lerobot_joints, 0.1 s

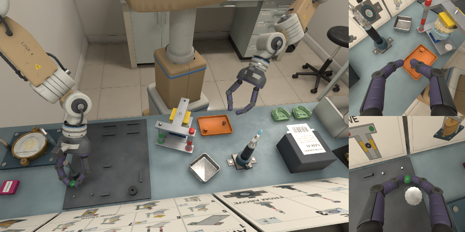R joints 55 60 -125 89 2 -47 -132, 352 -525 33, 50 -37 -79, -59 -80 0, 13, tips 0 -13 146, 0 16 147. L joints 37 30 -78 98 -25 -30 142, 360 30 103, 32 -59 -74, -88 -48 -1, 12, tips 0 15 146, 0 -14 147. Torso joints 708. Base. Camera 677 -377 630, -55 30 -78, 44 90 4
{"right_j1.pos": 55.4, "right_j2.pos": 59.5, "right_j3.pos": -125.2, "right_j4.pos": 88.8, "right_j5.pos": 1.7, "right_j6.pos": -47.4, "right_j7.pos": -132.3, "right_grip.pos": 10, "right_thumb_x.pos": 0.0, "right_thumb_y.pos": -13.4, "right_thumb_z.pos": 146.1, "right_index_x.pos": 0.0, "right_index_y.pos": 15.8, "right_index_z.pos": 146.6, "left_j1.pos": 37.2, "left_j2.pos": 30.2, "left_j3.pos": -78.1, "left_j4.pos": 98.0, "left_j5.pos": -25.2, "left_j6.pos": -29.8, "left_j7.pos": 142.3, "left_grip.pos": 10, "left_thumb_x.pos": 0.0, "left_thumb_y.pos": 15.0, "left_thumb_z.pos": 146.4, "left_index_x.pos": 0.0, "left_index_y.pos": -14.1, "left_index_z.pos": 146.6, "t1.pos": 708.1, "forward.pos": 0.0, "left.pos": 0.0, "turn_left.pos": 0.0}

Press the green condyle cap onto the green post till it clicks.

{"right_j1.pos": 56.7, "right_j2.pos": 61.1, "right_j3.pos": -124.9, "right_j4.pos": 91.2, "right_j5.pos": 0.8, "right_j6.pos": -48.1, "right_j7.pos": -132.9, "right_grip.pos": 0, "right_thumb_x.pos": 0.0, "right_thumb_y.pos": -7.6, "right_thumb_z.pos": 143.8, "right_index_x.pos": 0.0, "right_index_y.pos": 8.6, "right_index_z.pos": 144.4, "left_j1.pos": 37.2, "left_j2.pos": 30.2, "left_j3.pos": -78.1, "left_j4.pos": 98.0, "left_j5.pos": -25.2, "left_j6.pos": -29.7, "left_j7.pos": 142.3, "left_grip.pos": 10, "left_thumb_x.pos": 0.0, "left_thumb_y.pos": 15.2, "left_thumb_z.pos": 146.4, "left_index_x.pos": 0.0, "left_index_y.pos": -14.8, "left_index_z.pos": 146.7, "t1.pos": 708.1, "forward.pos": 0.0, "left.pos": -0.2, "turn_left.pos": 0.0}
